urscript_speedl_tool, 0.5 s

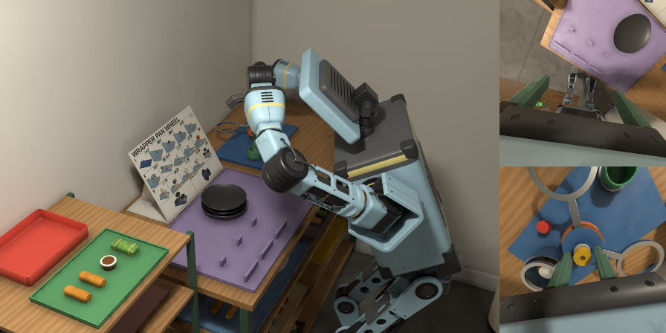R 37 1234 2348, 0 100 -1, -82 -1 -58, 38. L 29 927 1603, 0 100 0, 10 0 99, 110. Base. Camera 2193, 0 54 84, 100 0 0

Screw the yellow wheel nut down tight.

speedl(in_tool([0.000, -0.001, 0.001, 0.00, 0.00, 0.31]), a=5) # right
rq_move(255) # right
speedl(in_tool([0.000, 0.000, 0.000, 0.00, 0.00, 0.00]), a=5) # left
rq_move(0) # left
set_base([0.000, 0.000, 0.000])
